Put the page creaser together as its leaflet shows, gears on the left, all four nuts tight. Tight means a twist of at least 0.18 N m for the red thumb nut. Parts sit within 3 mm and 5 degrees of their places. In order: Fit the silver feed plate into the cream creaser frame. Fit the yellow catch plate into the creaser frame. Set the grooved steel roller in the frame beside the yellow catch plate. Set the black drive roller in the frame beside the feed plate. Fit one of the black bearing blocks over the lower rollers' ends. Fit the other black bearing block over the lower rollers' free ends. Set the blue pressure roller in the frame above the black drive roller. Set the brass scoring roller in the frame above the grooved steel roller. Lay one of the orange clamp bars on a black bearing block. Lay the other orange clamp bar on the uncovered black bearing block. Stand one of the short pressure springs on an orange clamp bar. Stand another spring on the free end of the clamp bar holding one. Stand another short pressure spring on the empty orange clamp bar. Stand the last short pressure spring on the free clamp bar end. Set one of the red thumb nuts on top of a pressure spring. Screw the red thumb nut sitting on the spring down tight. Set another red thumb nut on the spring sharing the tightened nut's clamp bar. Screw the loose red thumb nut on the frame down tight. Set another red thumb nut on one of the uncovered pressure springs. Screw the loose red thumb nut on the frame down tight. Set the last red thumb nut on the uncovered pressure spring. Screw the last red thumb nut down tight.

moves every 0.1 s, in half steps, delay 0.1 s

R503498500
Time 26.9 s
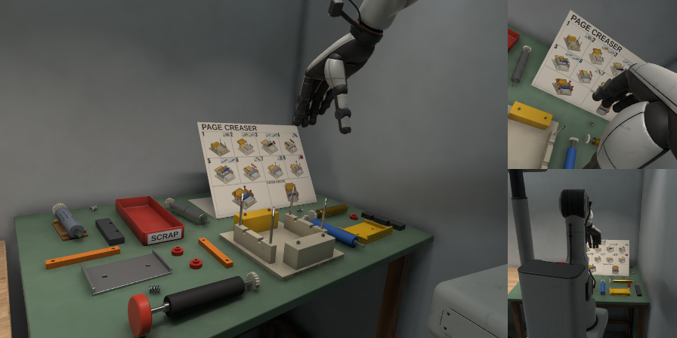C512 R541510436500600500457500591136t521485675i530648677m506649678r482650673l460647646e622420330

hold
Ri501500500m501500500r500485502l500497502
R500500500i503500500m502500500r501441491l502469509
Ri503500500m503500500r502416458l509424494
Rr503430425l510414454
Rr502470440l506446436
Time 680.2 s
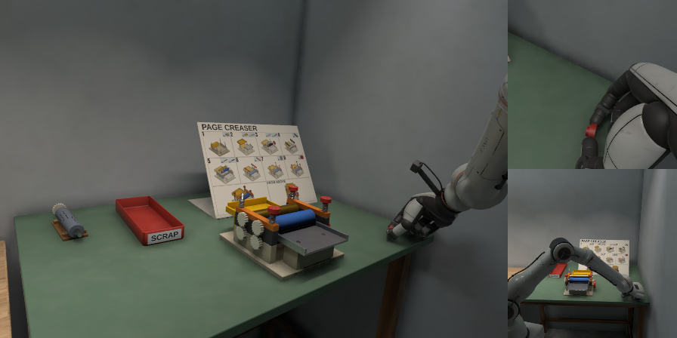C512 R607586464452583528550500586008t524544654i525584657m509562593r486558583l470558575e586475340

R507452491500500497500m500501497r499502498l500501498
R494438488493500489500
R475430486488500480500
R464438485487500477500m500501500r500502499
R458450485487498477500
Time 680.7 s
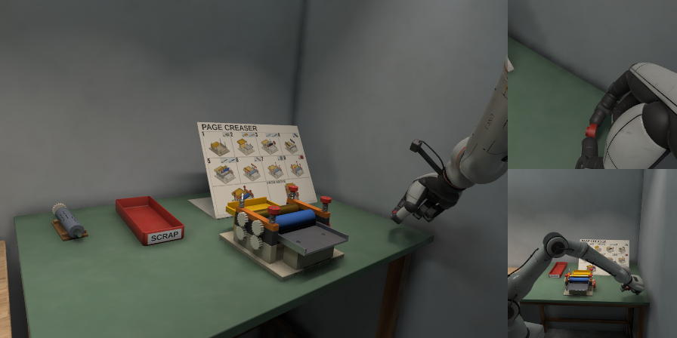C512 R606572461458587525551500586008t524544654i525584657m509563589r486560580l469559572e581466334

R455460486486498479500
R451462485488500480500
R447466484488500480500
R444470481488500480500
R441470482486500479500
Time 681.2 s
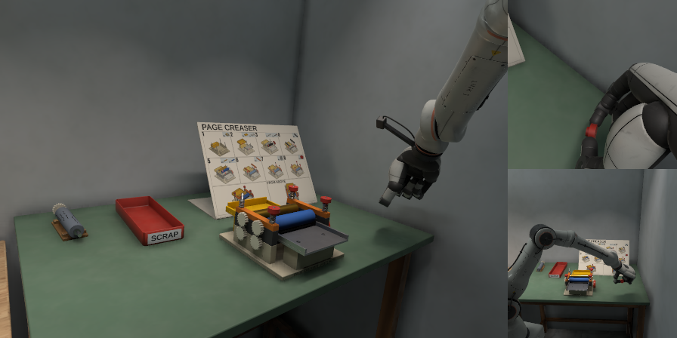C512 R595562457475596515551499586009t524544654i525584657m509564589r486561580l469559572e569458327

R433470478486500479500
R427470476486500476500
R417472473484500475500
R404472471482500474500
R398474469482500471500
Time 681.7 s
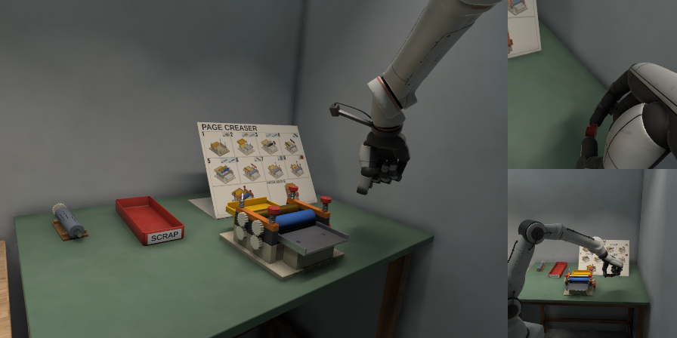C512 R577554451495600504552499586009t524544654i525584657m509564589r486561580l469559572e558453321

R396476467482500471500
R397482466482500474500
R395486466482500474500
R393490465481500472500
R395492466480500474500
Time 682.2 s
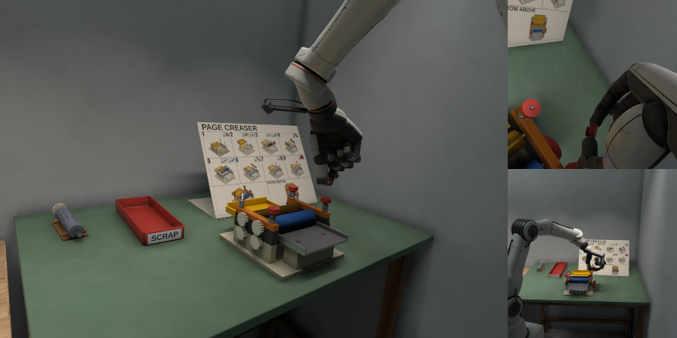C512 R551548442521597489552498585009t524544654i525584657m509564589r486561580l469559572e545454322

R397494466478500473500
R393494465478500470500
R395498466478500470500
R403502468478502470500
R414504471479502468500
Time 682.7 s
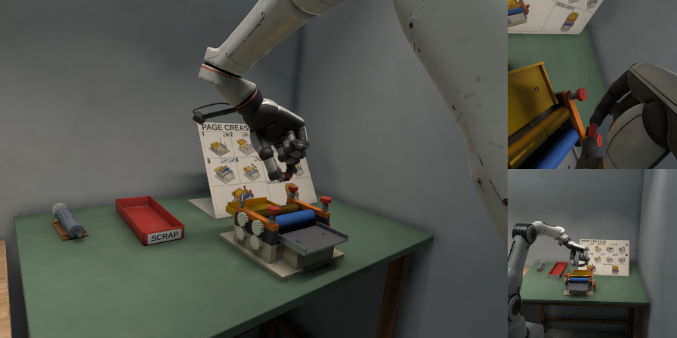C512 R523545433546585473552499585009t524544654i525584657m509564589r486561580l469559572e528464330

R420504473479500468500
R433506478478500470500
R448508482479502471500
R464520487482502478500
R482530491487502487500
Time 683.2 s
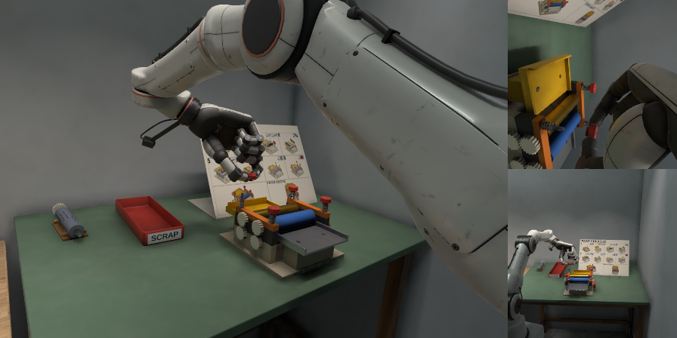C512 R505544427567563460553498585009t524544654i525584657m509564589r486561580l469559572e509486340

R495524494
R501510496497500498500
hold
R501500498
hold
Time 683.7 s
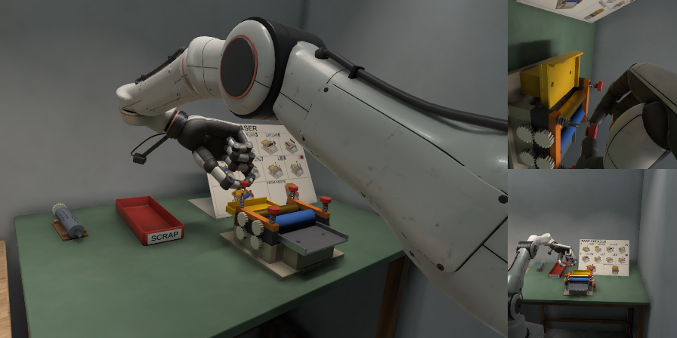C512 R502549426570556456553500585009t524544654i525584657m509564589r486561580l469559572e505494343

R503500500
R503504500501500498500
R503506500504500498500
R502506501504500498500
R503504502
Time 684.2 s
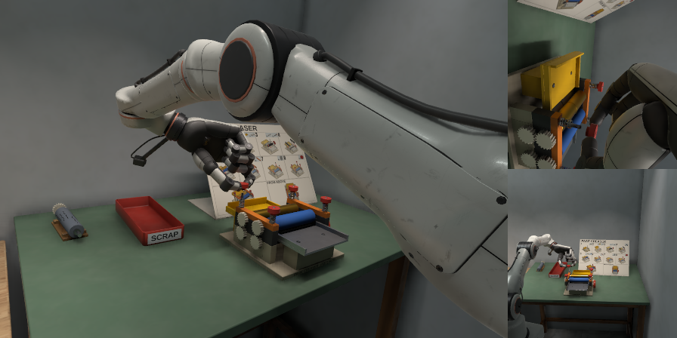C512 R502550426571556457553498585009t524544654i525584657m509564589r486561580l469559572e505494343

R503506500501500498500
R503504500
R503504500503500500500
R503502500
R502502497500500500500
